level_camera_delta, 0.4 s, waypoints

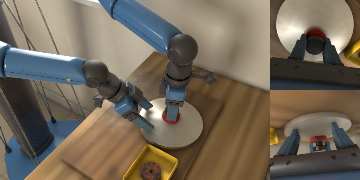R 40 584 499, 65 76 0, 0 0 100, 75. L 115 562 500, 0 100 0, -19 0 -98, 40. Base. Camera 627, 0 69 73, 100 0 0

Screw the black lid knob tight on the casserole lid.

R499507500500500502501 L500501499500545500489 B500500500
